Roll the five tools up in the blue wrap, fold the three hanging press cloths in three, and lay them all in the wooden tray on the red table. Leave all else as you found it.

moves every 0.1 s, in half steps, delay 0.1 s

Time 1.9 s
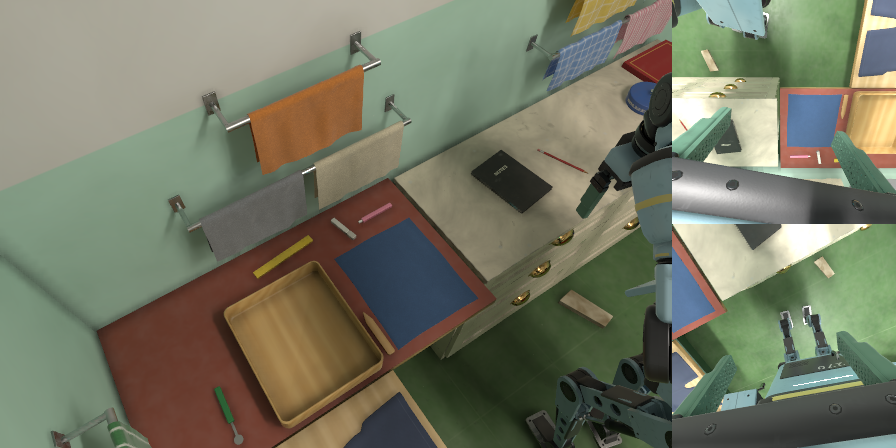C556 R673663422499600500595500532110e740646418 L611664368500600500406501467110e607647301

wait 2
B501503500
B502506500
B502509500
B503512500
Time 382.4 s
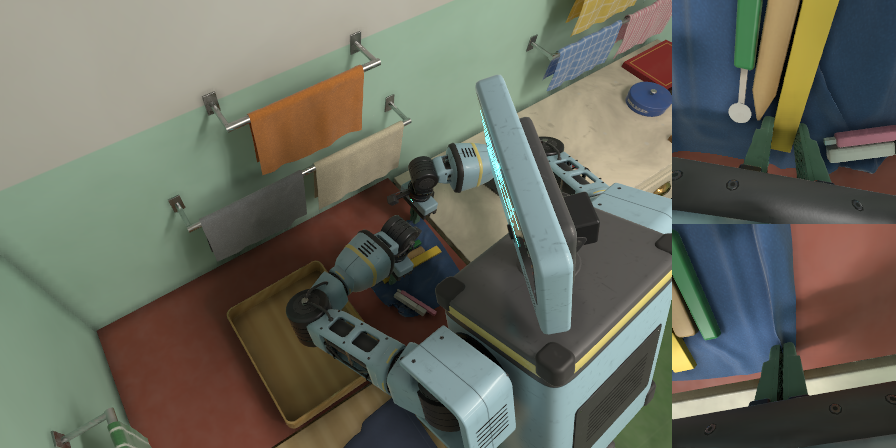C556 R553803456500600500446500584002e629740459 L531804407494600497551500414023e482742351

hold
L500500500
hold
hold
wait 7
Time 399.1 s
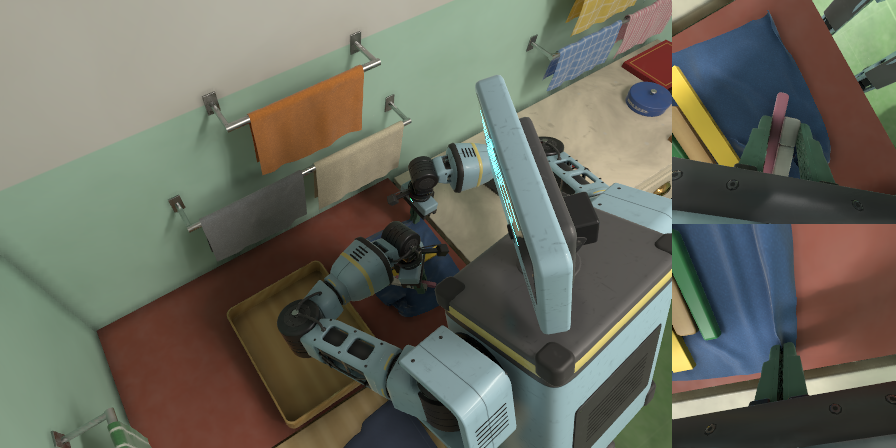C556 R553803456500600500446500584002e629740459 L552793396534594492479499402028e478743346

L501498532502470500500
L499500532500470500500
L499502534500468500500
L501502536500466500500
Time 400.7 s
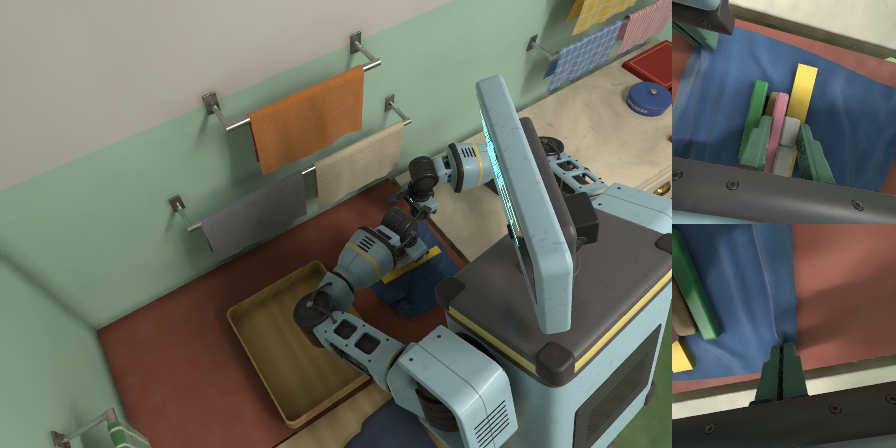C556 R553803456500600500446500584002e629740459 L551799423530594518552499415028e486748352

hold
hold
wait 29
L502500498
L504500496500500502500
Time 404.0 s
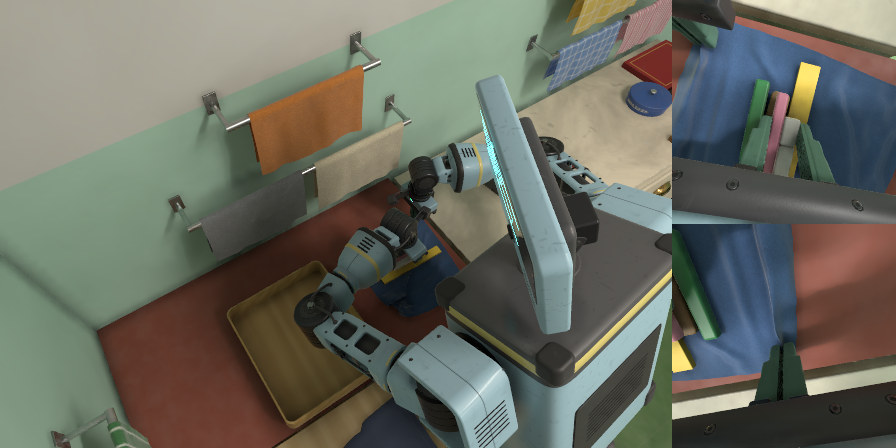C556 R553803456500600500446500584002e629740459 L551799423530594518552500414028e486748352

L503502494
L503504494
L504506496498500500500
L502506498
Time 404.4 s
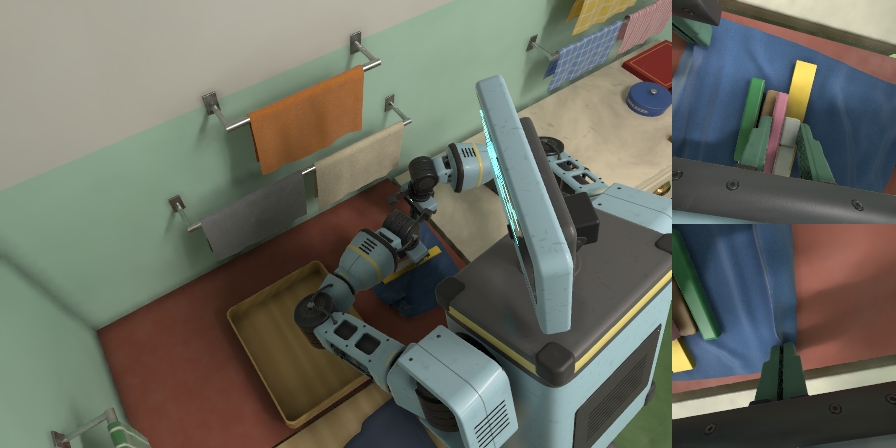C556 R553803456500600500446500584002e629740459 L552800422529594518552500414028e486748352

L502506498
L500506500
hold
L500500500
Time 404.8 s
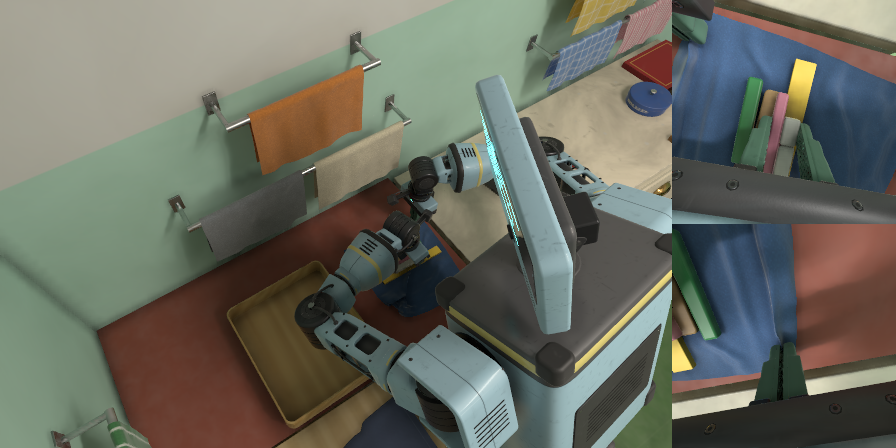C556 R553803456500600500446500584002e629740459 L552801422529594517552500414028e486749352

hold
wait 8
L500500500500500500509
hold
L500498500500500500510
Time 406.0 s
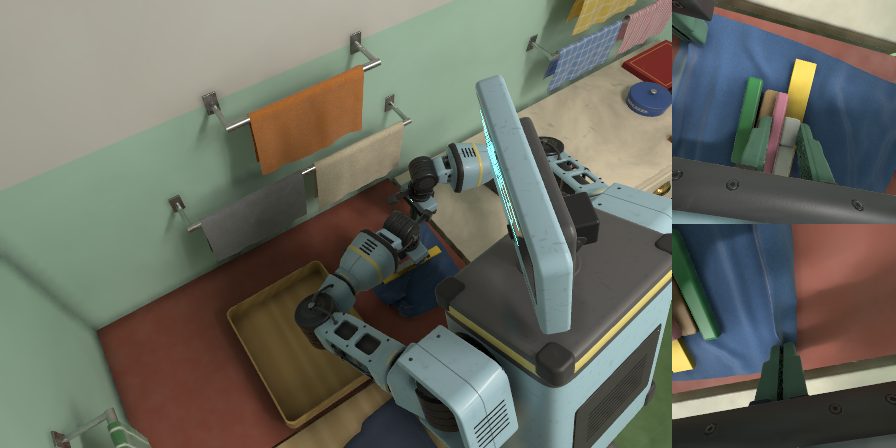C556 R553803456500600500446500584002e629740459 L552801422529594517552500414028e486749352

L498490498500500502500
L494478497
L483466491499500506500
L473462488495500508500
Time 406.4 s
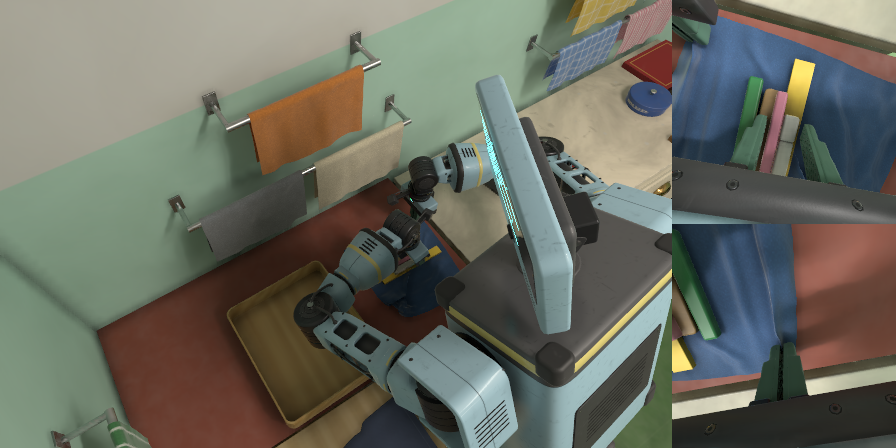C556 R553803456500600500446500584002e629740459 L551798421528594517552500414038e485746352

L457472494493500511500
L446486501491500511497
L432494508491500513500
L425496511491498513500
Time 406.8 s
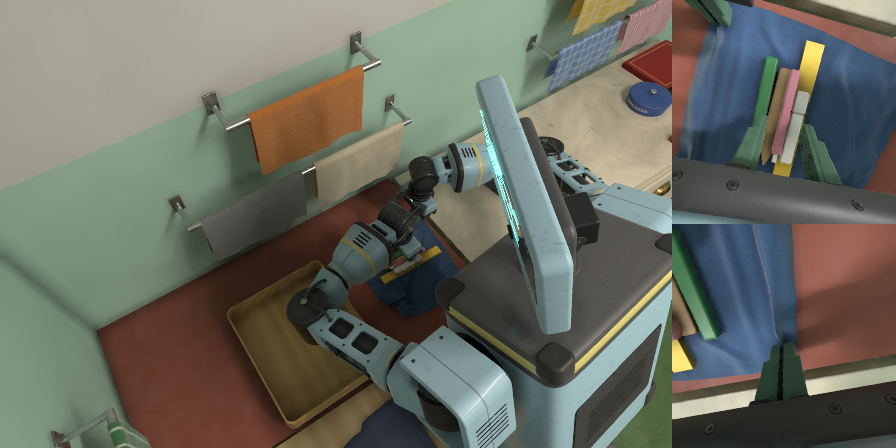C556 R553803456500600500446500584002e629740459 L542793420521597513552500415035e482742352

L421496513491498513500
L423496515491498513500
L429500514493500513500
L437508511493500513500
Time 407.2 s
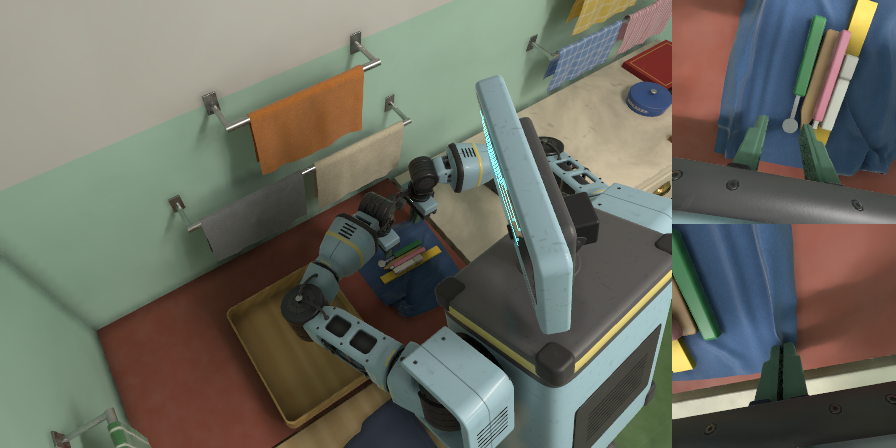C556 R553803456500600500446500584002e629740459 L523792424510599506553500415035e480736352

L441522511493500513500
L449536510495500510500
L462538507497500508500
L474530506496500504500
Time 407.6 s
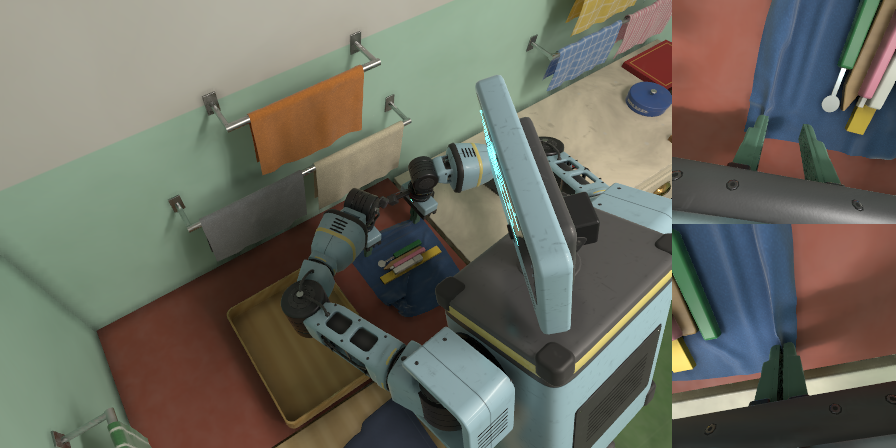C556 R553803456500600500446500584002e629740459 L512796426502600502553500415035e480735353

L486514505498500502500
L496504500
hold
L500500500
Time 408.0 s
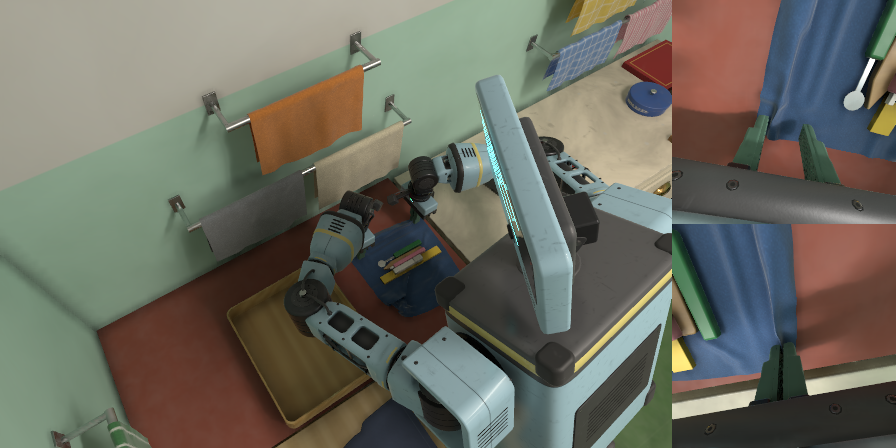C556 R553803456500600500446500584002e629740459 L509800427500600500553500415035e481736354

hold
L498506502
L496512502
L494514503500498500500
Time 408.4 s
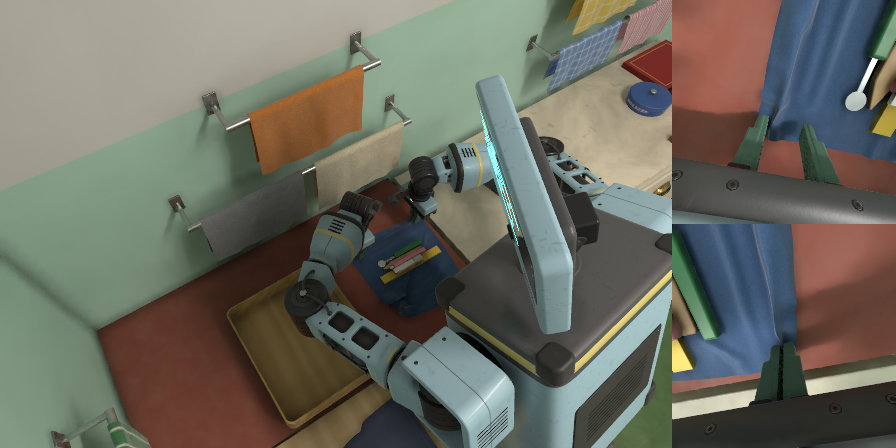C556 R553803456500600500446500584002e629740459 L508801427500600500553500415035e482737354

L494512503
hold
L500502500
hold
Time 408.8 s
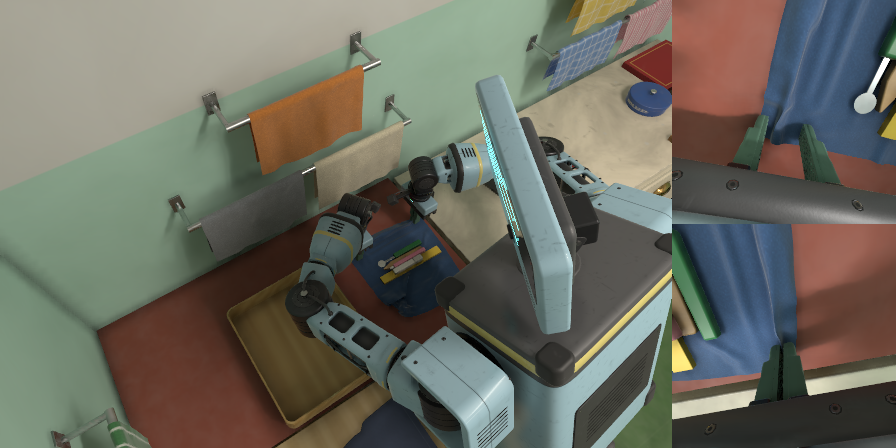C556 R553803456500600500446500584002e629740459 L507803428500600500554500416035e482738354

hold
L500504500
L500506500
L500506500
L500506500
hold
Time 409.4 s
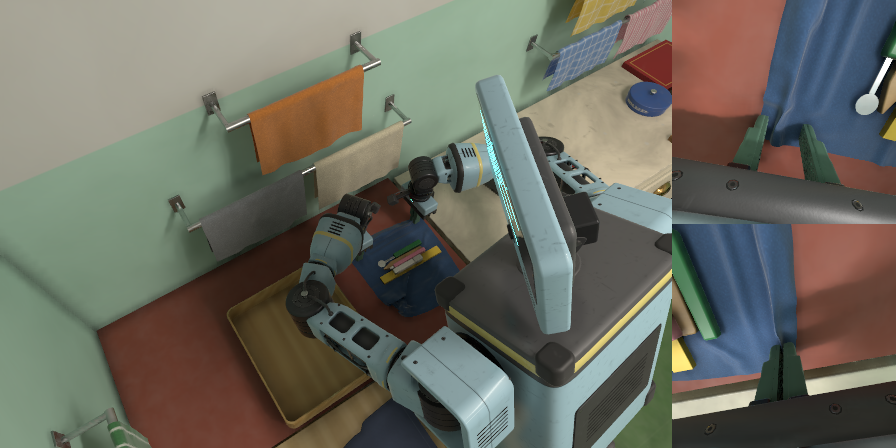C556 R553803456500600500446500584002e629740459 L507804428500600500554500416035e482738354

hold
L500500500500502500497
hold
L500500500500500500500
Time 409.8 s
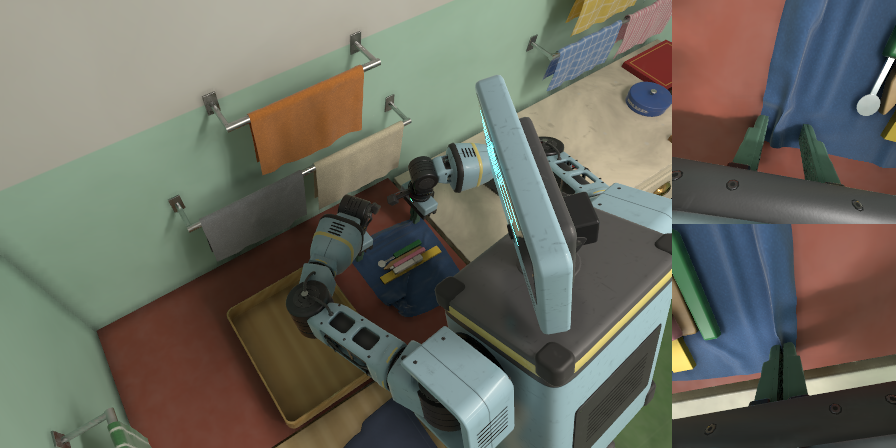C556 R553803456500600500446500584002e629740459 L507805427500600500553500415032e482738354

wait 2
L500502500
L500504500500500500503
L500506500
L500508500
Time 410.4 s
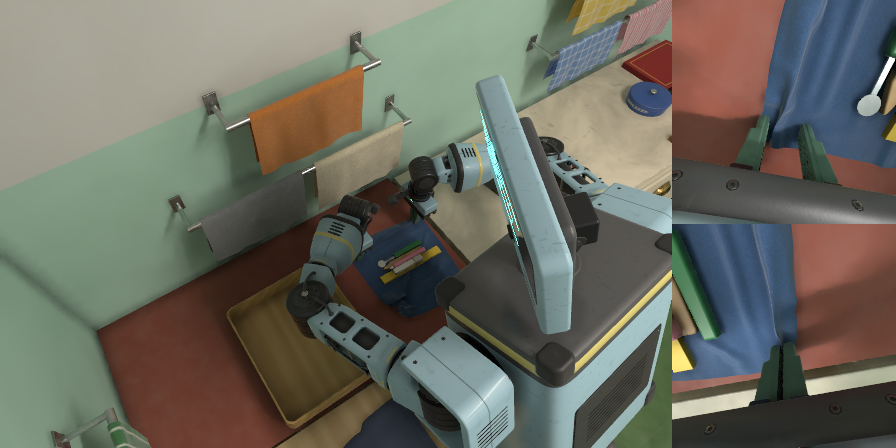C556 R553803456500600500446500584002e629740459 L507805428500600500553500415035e482738354

L500508500500500500497
hold
L500508500498500500494
hold
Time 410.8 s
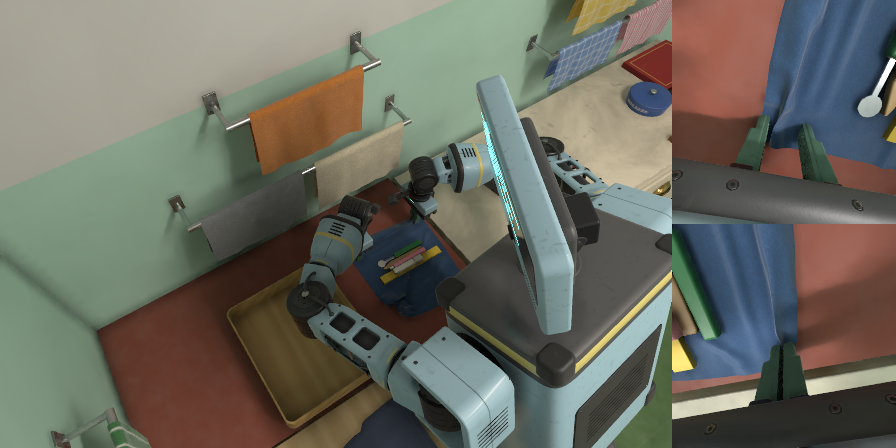C556 R553803456500600500446500584002e629740459 L507805428500600501553501415032e482739354

L500506498
hold
L500506498500500498496
hold
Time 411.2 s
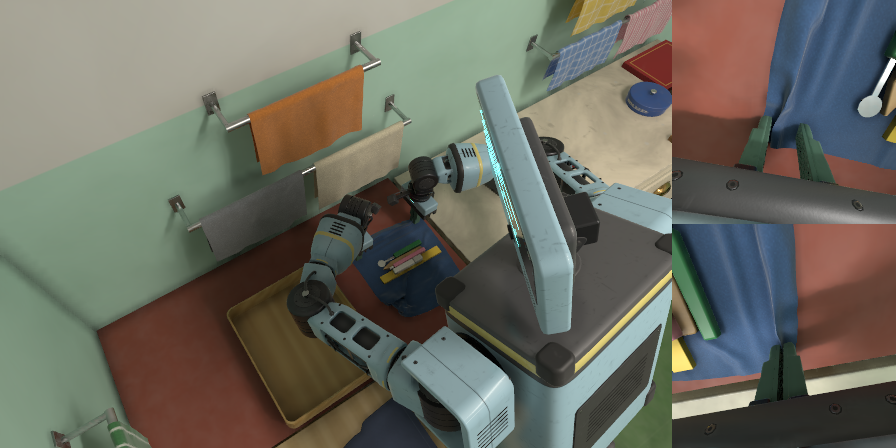C556 R553803456500600500446500584002e629740459 L507805428499600501553501415024e483738355

hold
L500508498498500500500
L500508498498500500495
hold
L500506498
